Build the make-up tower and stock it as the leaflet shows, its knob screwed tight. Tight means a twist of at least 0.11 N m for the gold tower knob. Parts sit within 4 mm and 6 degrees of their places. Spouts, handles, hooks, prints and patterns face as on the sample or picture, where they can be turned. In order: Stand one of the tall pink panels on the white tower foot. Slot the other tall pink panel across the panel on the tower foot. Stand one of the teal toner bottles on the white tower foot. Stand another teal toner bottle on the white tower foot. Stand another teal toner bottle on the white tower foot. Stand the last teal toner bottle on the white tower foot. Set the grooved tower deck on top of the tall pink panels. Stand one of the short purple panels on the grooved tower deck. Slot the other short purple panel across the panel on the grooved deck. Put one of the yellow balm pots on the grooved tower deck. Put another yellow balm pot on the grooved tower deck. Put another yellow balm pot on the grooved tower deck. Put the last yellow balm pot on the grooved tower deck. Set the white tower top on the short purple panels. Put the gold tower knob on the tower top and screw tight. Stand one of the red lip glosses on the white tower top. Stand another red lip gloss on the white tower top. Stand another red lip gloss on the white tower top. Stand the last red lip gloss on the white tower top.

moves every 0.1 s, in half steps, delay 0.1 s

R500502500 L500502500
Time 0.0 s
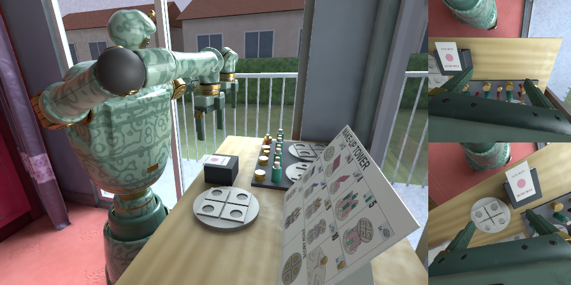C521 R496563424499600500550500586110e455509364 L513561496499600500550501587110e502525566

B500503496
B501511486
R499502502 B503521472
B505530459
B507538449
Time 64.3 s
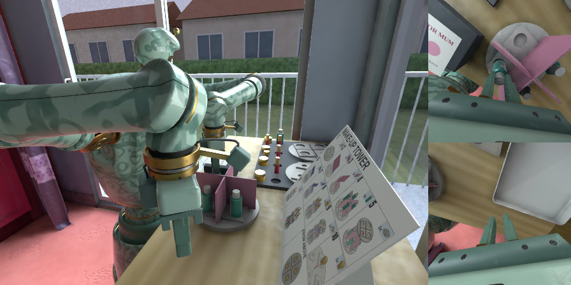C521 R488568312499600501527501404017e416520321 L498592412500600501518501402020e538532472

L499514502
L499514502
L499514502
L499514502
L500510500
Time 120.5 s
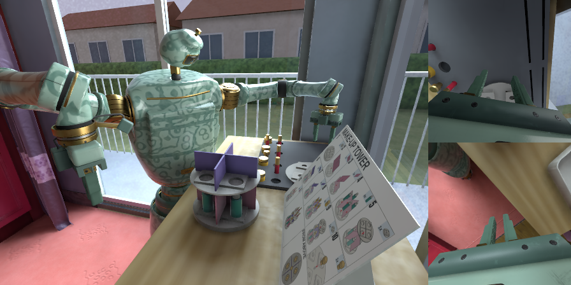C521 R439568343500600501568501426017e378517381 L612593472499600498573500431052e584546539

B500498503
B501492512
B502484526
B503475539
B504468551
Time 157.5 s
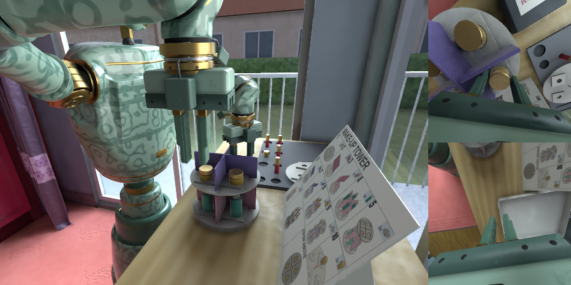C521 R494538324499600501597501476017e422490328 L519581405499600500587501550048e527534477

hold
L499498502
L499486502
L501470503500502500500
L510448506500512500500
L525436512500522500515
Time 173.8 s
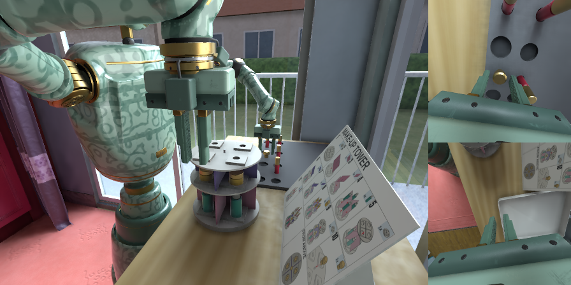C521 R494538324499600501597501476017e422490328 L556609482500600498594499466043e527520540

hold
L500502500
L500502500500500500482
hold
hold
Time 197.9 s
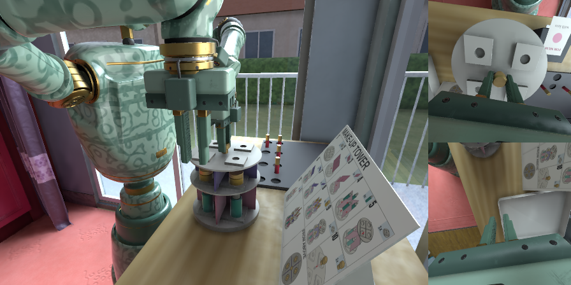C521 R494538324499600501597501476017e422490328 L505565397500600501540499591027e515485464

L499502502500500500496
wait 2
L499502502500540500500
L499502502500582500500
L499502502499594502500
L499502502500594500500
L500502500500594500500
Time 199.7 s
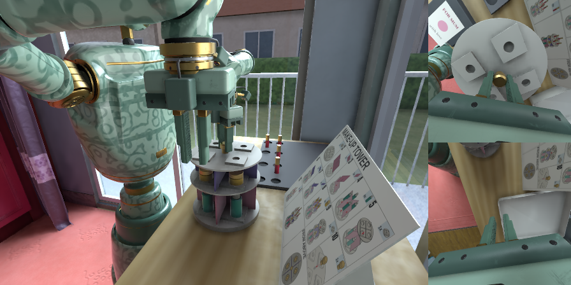C521 R494538324499600501597501476017e422490328 L505565397499600500540500408027e525511468

L498502499500592500500
L497502501500582500500
L497502501500568500500
L498502499500552500500
L500502500500538500500
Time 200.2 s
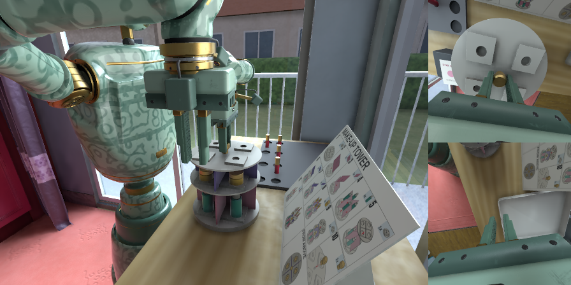C521 R494538324499600501597501476017e422490328 L505565397499600500460499408027e525519467

L500502500500526500500
L499502502500516500500
L499502502500512500500
L499502502500512500500
L500502500500512500500e498506496
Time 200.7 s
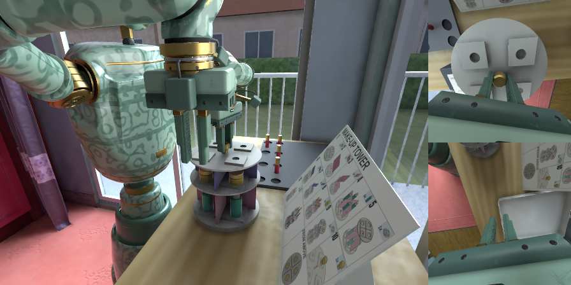C521 R494538324499600501597501476017e422490328 L505565397498600500439499421027e524522467

L500502500500512500500
L499502502500520500500
L497502501500532500500
L497502501500536500500
L500502500500536500500
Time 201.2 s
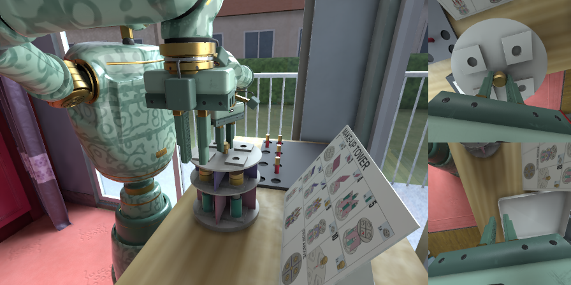C521 R494538324499600501597501476017e422490328 L505565397498600500423499437027e524525467

L500502500500536500500
L497502501500536500500
L497502501500536500500
L498502499500536500500
L500502500500534500500
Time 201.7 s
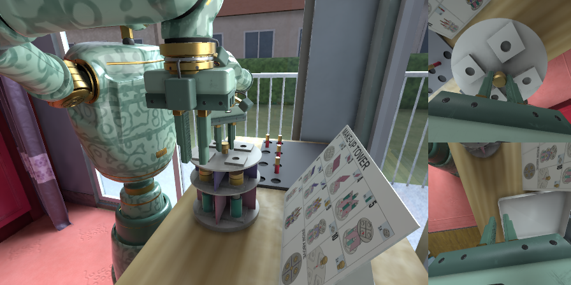C521 R494538324499600501597501476017e422490328 L505565397498600500407499464027e523527466

L499502502500534500500e496514495
L499502502500536500500
L497502501500536500500
L498502499500536500500
L498502499500536500500
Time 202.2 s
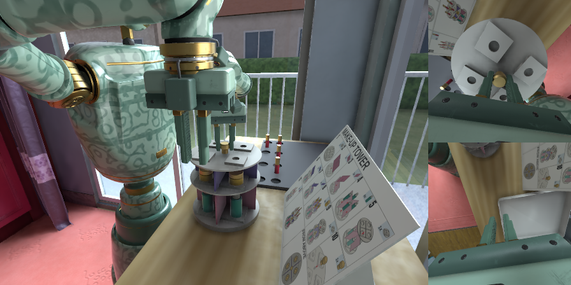C521 R494538324499600501597501476017e422490328 L505565397499600500400499498027e522531465

L499502502500536500500
L499502502500532500500e502492501
L499502502500498500500e501494498
hold
hold
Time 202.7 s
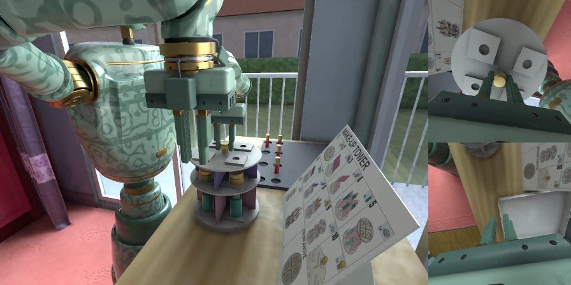C521 R494538324499600501597501476017e422490328 L505565397499600500402499518027e521533465

hold
hold
L500504500500508500500
L500506500500514500500e500496500
L500508500500516500500
L500508500500516500500e503494502
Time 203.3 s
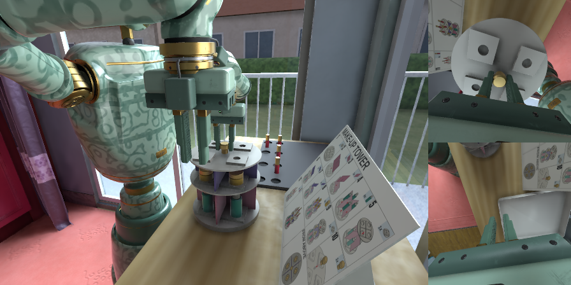C521 R494538324499600501597501476017e422490328 L505565397499600500403499523027e521533465

L500508500500514500500
L500508500500514500500
L500508500500514500500
L500508500500514500500
L500508500500514500500
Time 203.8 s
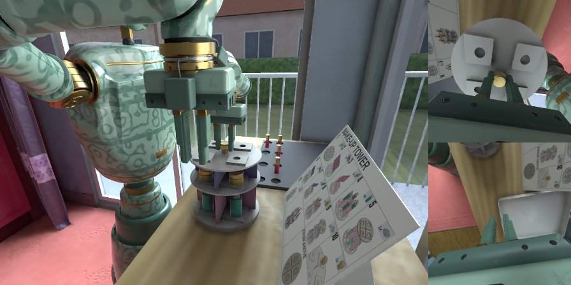C521 R493538324499600501597501476017e422490328 L505565397499600500407499537027e521533465

L499508502500514500500
L499508502500514500500
L499508502500514500500
L499508502500512500500
L500502500500498500500
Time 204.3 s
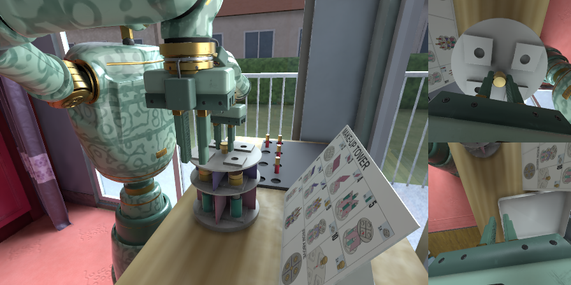C521 R493538324499600501597501476017e422490328 L505565397499600500412499547027e521534465

hold
L500502500500498500500
L499502502
hold
L499500502
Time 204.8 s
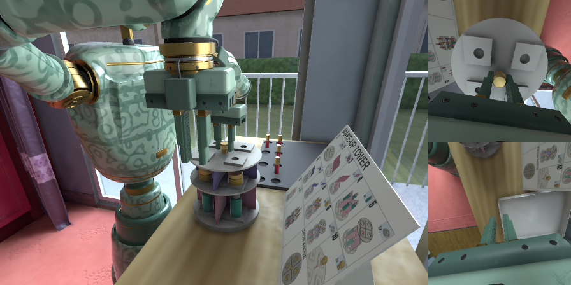C521 R494538324499600501597501476017e422490328 L505565397499600500411499545027e521534465

L499498502500498500500
L500498500500490500500
L499498497500480500500
L497498498500480500500
hold
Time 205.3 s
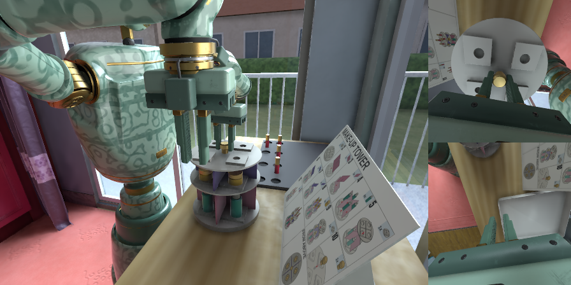C521 R494538324499600501597501476017e422490328 L505564397499600500407499538027e521532465

L499500502500502500500
L500502504500510500500
L500502504500510500500
L498504503
hold
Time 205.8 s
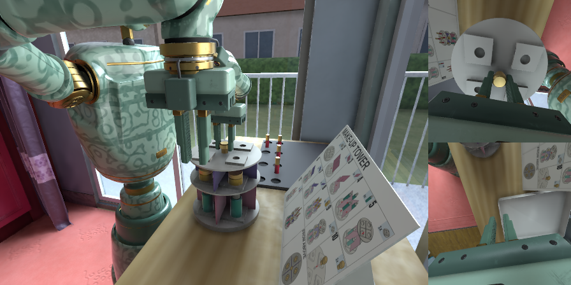C521 R494538324499600501597501476017e422490328 L505565397499600500408499539027e522533465

hold
hold
L500502500500500500511
hold
hold
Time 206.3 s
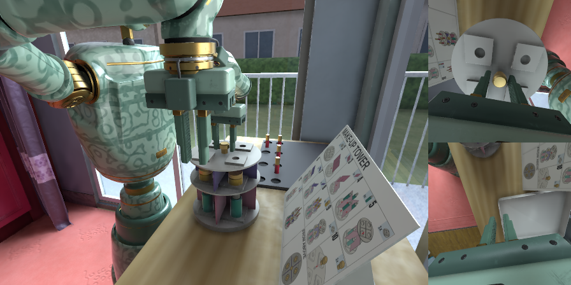C521 R494538324499600501597501476017e422490328 L505565397499600500408499539038e522533465

hold
L499502502500492500500
L499500502500478500500
L499500502500458500500
L499502502500440500500
L499502502500448500500
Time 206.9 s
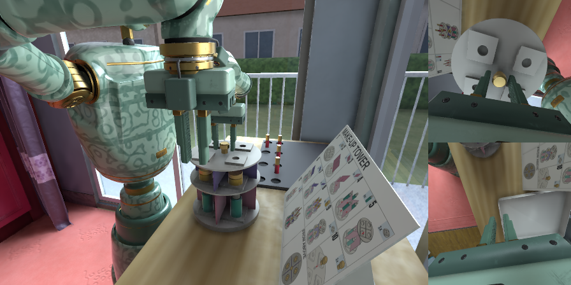C521 R494538324499600501597501476017e422490328 L505565397499600500401499516038e523529466

L499500502500474500500
hold
hold
L500502500500502500486
hold
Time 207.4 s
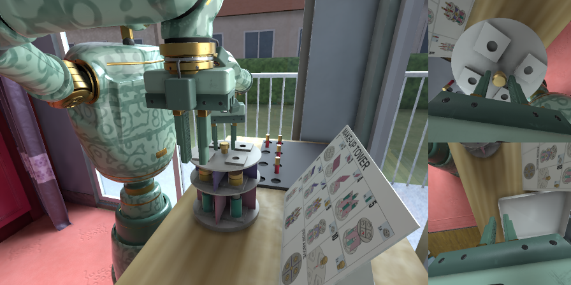C521 R494538324499600501597501476017e422490328 L505565397499600500400499498038e523528466

L497502501
hold
hold
L499502502500500500496
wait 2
L500506500500508500500
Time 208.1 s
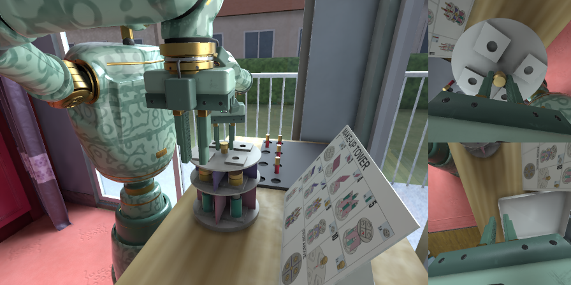C521 R494538324499600501597501476017e422490328 L505565397499600500400499499027e523528466

L500508500500514500500
L498508499500516500500
L500508500500516500500
L499508502500514500500
L500502500500498500500
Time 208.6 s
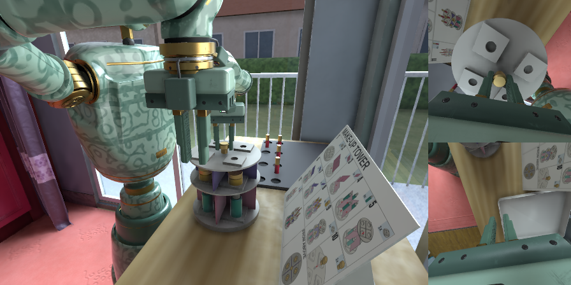C521 R494538324499600501597501476017e422490328 L505565397499600500400499509027e523529466

hold
hold
hold
hold
L499500502500498500500
L499498502
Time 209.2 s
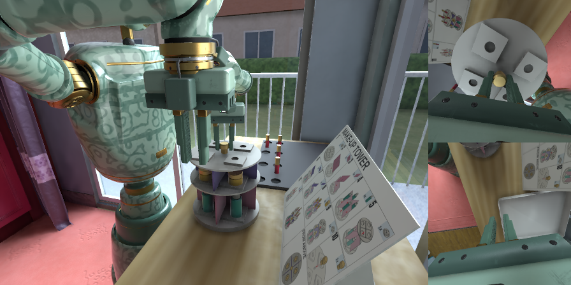C521 R494538324499600501597501476017e422490328 L505565397499600500400499508027e523529466

L500498500500494500500
L500498500500490500500
L497500501
L499504502
hold
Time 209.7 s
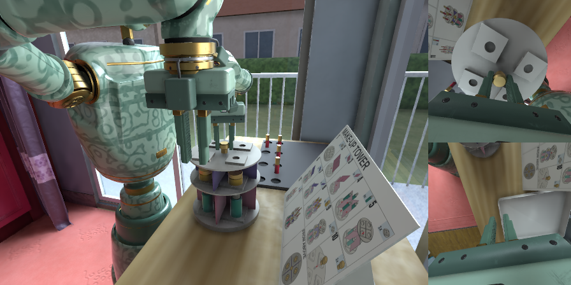C521 R494538324499600501597501476017e422490328 L505565397499600501400499503027e523528466

hold
L500502500500500500513
hold
hold
hold
